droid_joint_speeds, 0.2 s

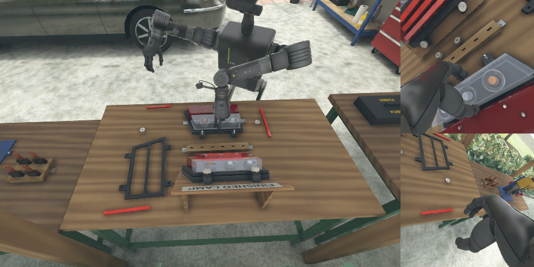R joints 140 79 -97 120 85 -90 48, 432 -358 207, -1 0 -100, 99 -14 -1, 55, tips 15 12 124, 23 81 125, 6 81 125, -10 41 66, -21 39 60. L joints 131 15 -121 97 97 -71 107, 514 39 62, -22 -14 -96, -84 -48 26, 54, tips 15 -11 124, 24 -80 126, 6 -80 125, -10 -43 56, -22 -42 51. Torso joints 176. Base. Camera 1151 281 783, -56 -29 -77, -46 89 -1

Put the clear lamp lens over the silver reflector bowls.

[0.00, 0.00, 0.00, 0.00, 0.00, 0.00, 0.00, 0.43, 0.000, 0.000, 0.000, 0.000, 0.000, 0.000, 0.000, 0.000, 0.000, 0.000, 0.000, 0.000, 0.000, 0.000, 0.000, 0.03, -0.06, -0.04, 0.08, -0.12, 0.01, 0.16, 0.60, 0.000, 0.000, 0.000, 0.000, 0.000, 0.000, 0.000, 0.000, 0.000, 0.000, 0.000, 0.000, 0.000, 0.000, 0.000, 0.000, 0.000, 0.000, 0.00]
